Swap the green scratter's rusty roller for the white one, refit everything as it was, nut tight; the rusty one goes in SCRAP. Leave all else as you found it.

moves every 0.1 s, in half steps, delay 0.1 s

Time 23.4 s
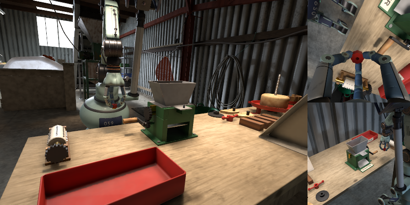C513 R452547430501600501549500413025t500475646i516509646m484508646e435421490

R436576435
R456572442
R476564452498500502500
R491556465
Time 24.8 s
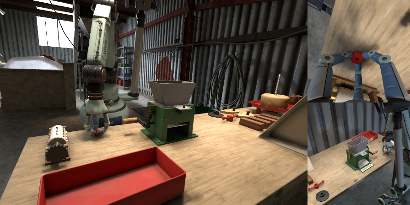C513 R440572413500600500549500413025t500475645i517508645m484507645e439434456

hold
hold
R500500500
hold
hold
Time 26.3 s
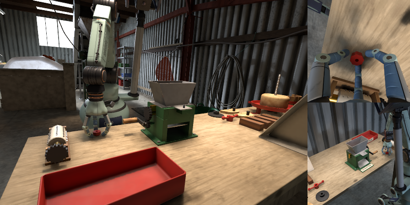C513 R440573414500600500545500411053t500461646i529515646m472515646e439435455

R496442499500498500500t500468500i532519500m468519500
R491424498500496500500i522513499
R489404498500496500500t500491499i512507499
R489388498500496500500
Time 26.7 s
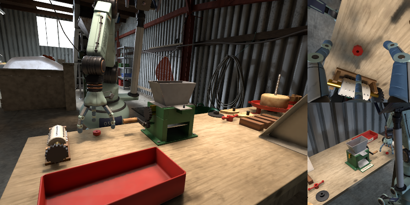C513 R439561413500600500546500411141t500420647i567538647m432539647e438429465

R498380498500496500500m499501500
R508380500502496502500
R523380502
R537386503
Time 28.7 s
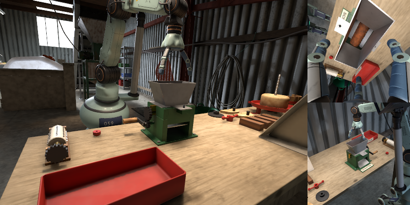C513 R518504423499600500549500413142t500418646i571541647m429541647e452428476

R511544502
R502548502
R500540500
R500526500
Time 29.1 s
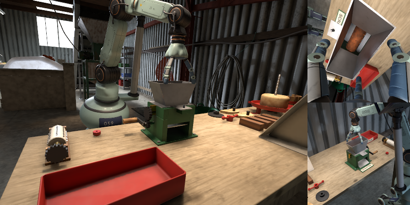C513 R522514423499600500549500413142t500418646i571541647m429541647e455429474

R500512500
hold
hold
hold
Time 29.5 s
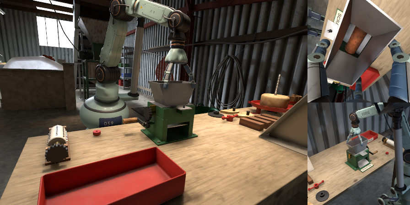C513 R522517423500600500549500413142t500418646i571541647m429541647e456430473

Rt500513500i490494500m511494500
hold
Rt500511500i491495500m509495500
Rt500501500i498499499m509495499
Rt500495501i503501500m510493500
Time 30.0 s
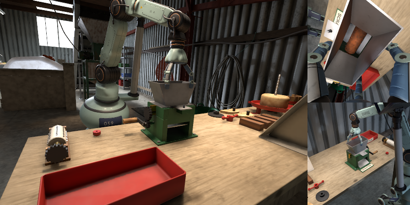C513 R522517423500600500549500413128t500427646i562536647m439536647e456430473

Rm510493500
Rt500499500i500499500m500498500
Rt500510501i489494501m505495501
Rt500516502i481489502m513490501
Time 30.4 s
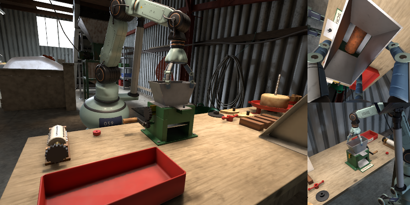C513 R522517423500600500549500413127t500423647i563536647m445534646e456430473

Rt500519503i478487502m521486501
Rt500518502i485488501m519486500
Ri491489501m514485500
Ri495488501m508485500
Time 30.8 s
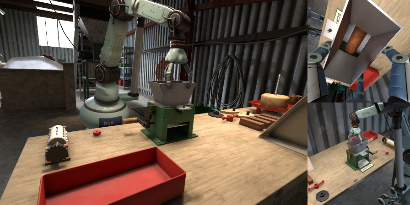C513 R522517423500600499549500413110t500426647i549534648m455533647e456430473

Rm507484500
Ri496487500m506483499
R500490500
R500474500
R500458502i497486500m505482499
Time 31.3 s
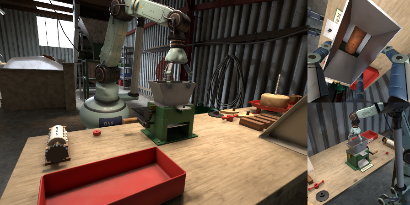C513 R522517423500600499549499413111t500426646i550534648m455533648e455430473

R503452504
R515454515502498500500t499519503i499486500m504482499
R535452532502494500500
R557460552502490500500
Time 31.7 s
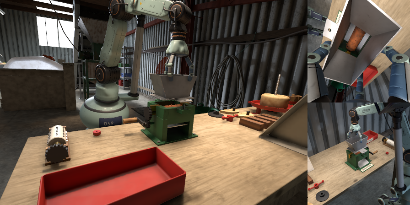C513 R523508424500600500549500413111t500425646i550533648m455532648e455429475

R580476572500488500500t499520503i500487500m503481499
R592494582500488500500
R594508585502486500500t499520504i501486500m503482499
R590524584502486500500
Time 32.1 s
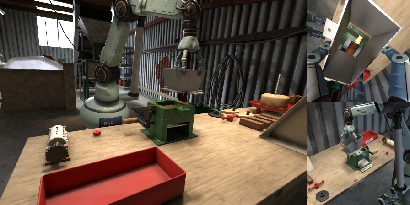C513 R539503439500600499556499417111t500425646i550533648m454532648e462431476

R589540580502486500500
R585556577502486500500
R577572570502488500500
R565588560502490498500t499521503i501486499
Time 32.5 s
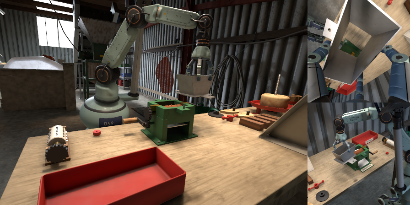C513 R559511456499600499565500424111t500424646i551532648m455531648e476438479

R554602548502492498500t499522504
R540610537502494500500t499522504i501487500
R527610523500496500500t499522504
R514600511t499522503
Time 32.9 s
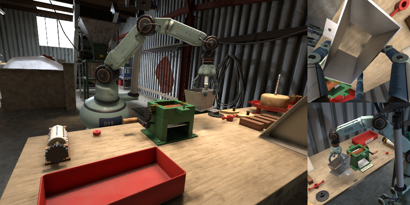C513 R571533468499600500569500428111t500424646i551532648m455531648e489447481

R505584505t499522504
R500558500502498498500t499522504
R498538498t499522504
R498518498t499522503
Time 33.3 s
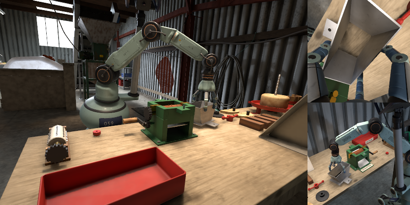C513 R573552470500600499570500429111t500424646i551532649m455531648e495453480

Rt499522503
Rt499522503
Rt499522503
Rt499522504
R500498500500500500500
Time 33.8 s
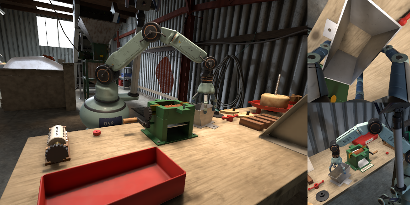C513 R573554469501600499571499429111t500424646i551532649m455531648e495454480

hold
hold
hold
R500498500500500500500
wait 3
R500502500502498502500t499515503i500492500m503489500
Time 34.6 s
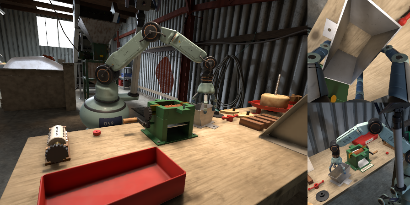C513 R573554469501600499571498429111t500424646i551532649m455531648e495454480

R500504500t500504501i500497500m501497500
R500504498500496502500t500499500i501501500m499501500
R500500498t500497500i503501500m496501500
R500482500t500496500i506502500m493502500
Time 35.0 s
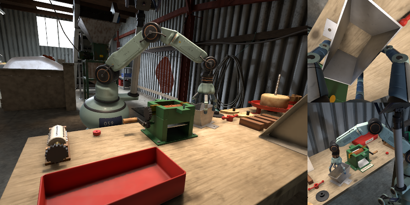C513 R573554469500600499572499431114t500422645i551533648m455533647e496454480

R500464500t500495501i519508499m474511499
R498458500t500495500i518508498m475510498
R495458497502498500500t500498501i512505498m484506498
R488458490500490500500t500501501m496500499
